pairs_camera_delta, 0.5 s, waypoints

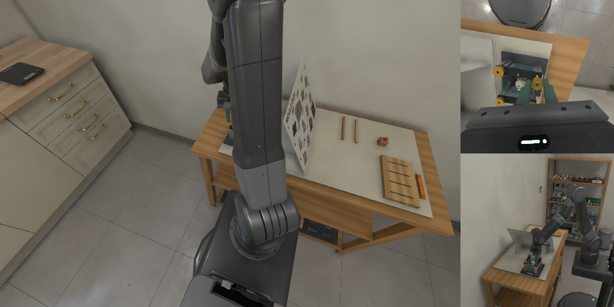R 9 -143 793, 0 57 82, -99 -10 7, 24. Base. Camera 728, 0 -57 -82

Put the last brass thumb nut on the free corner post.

position x=+1 y=+5 z=+7 rotation rx=+0.2 ry=-0.2 rz=+0.1 grip=-23 | base forward=+0 left=+0 turn_left=+0.0
